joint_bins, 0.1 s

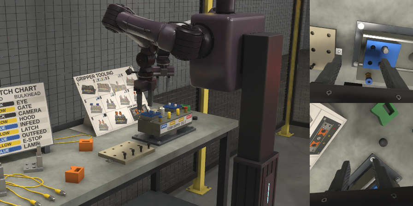R joints 105 42 -121 82 -70 14 -6, 550 -292 161, 0 0 -100, -70 -71 0, 38. L joints 105 8 -116 97 -65 11 1, 437 -9 153, 1 1 -100, 4 -100 -1, 68. Torso joints 845. Base. Camera -739 1449 657, 59 -77 -25, -79 -61 1

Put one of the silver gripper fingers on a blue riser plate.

128 128 128 128 128 128 128 89 132 141 125 138 127 126 130 157 128 128 128 128
